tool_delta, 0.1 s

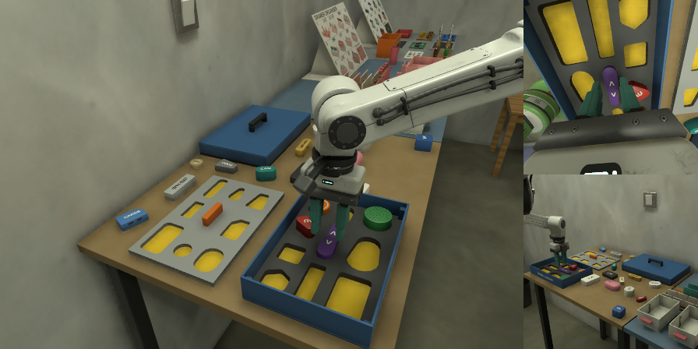R 98 419 495, -2 100 -3, -89 0 45, 34. Base. Camera 488, -2 52 85, 100 5 0

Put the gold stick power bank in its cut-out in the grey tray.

R490499476500497500500
